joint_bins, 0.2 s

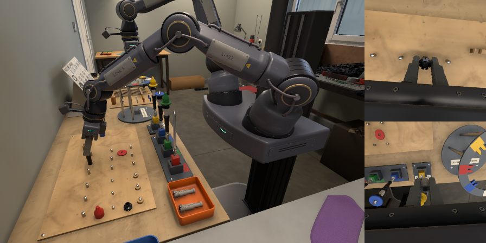R joints -7 17 -5 96 -20 69 10, 450 -252 1047, 0 0 -100, 0 -100 0, 14. L joints -30 76 -17 55 -16 40 35, 660 -42 829, 34 0 -94, -1 -100 0, 21. Torso joints 525. Base. Camera 531 612 1230, -29 -84 -45, -94 33 0

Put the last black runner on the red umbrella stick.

128 128 128 128 128 128 128 23 127 125 128 129 128 130 127 37 128 128 128 128
